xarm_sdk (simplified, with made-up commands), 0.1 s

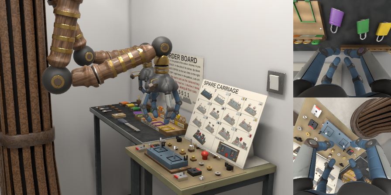R 374 -304 184, 0 0 -100, 10 100 0, 78, tips 0 -49 179, 49 0 179, 0 48 179, -48 0 179. L 698 362 105, 15 -1 -99, -69 71 -11, 24, tips 0 22 179, 22 0 179, 0 -22 179, -22 0 179. Base. Camera -354 -1538 598, 46 86 -23, 88 -47 0
right.set_servo_cartesian([373.7, -303.6, 184.5, 179.9, 0.0, 174.4])
right.set_gripper_position(338)
right.move_thumb(0.0, -48.9, 179.2)
right.move_index(49.1, 0.2, 179.1)
right.move_middle(0.4, 48.3, 179.2)
right.move_ring(-48.3, -0.1, 179.0)
left.set_servo_cartesian([698.1, 362.2, 104.8, -173.8, 5.7, -135.3])
left.set_gripper_position(103)
left.move_thumb(0.0, 21.6, 178.7)
left.move_index(22.0, 0.3, 179.1)
left.move_middle(0.1, -21.6, 179.2)
left.move_ring(-21.8, 0.3, 178.6)
base.move(0.0, 0.0, 0.0)

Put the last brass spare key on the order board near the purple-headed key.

right.set_servo_cartesian([373.9, -303.3, 184.5, 180.0, 0.0, 174.4])
right.set_gripper_position(341)
right.move_thumb(0.0, -48.8, 179.1)
right.move_index(49.0, 0.2, 179.2)
right.move_middle(0.4, 48.6, 179.3)
right.move_ring(-48.3, 0.0, 179.2)
left.set_servo_cartesian([704.0, 416.0, 102.7, -173.7, 6.8, -135.3])
left.set_gripper_position(102)
left.move_thumb(0.0, 21.4, 178.7)
left.move_index(22.1, 0.3, 179.1)
left.move_middle(0.1, -21.8, 179.2)
left.move_ring(-21.9, 0.3, 178.6)
base.move(0.0, -0.1, 0.0)
